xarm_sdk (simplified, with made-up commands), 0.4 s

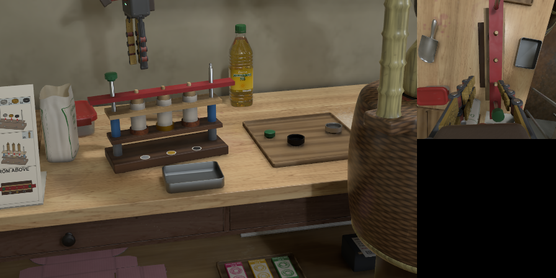R 679 429 285, -1 -1 -100, -100 10 1, 51. Camera -885 1020 742, 82 -42 -39, -46 -89 -3
arm.set_servo_cartesian([679.5, 429.1, 285.3, 179.4, -0.7, -95.4])
arm.set_gripper_position(329)

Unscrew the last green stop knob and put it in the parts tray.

arm.set_servo_cartesian([665.8, 512.1, 307.0, 179.3, -0.3, -96.9])
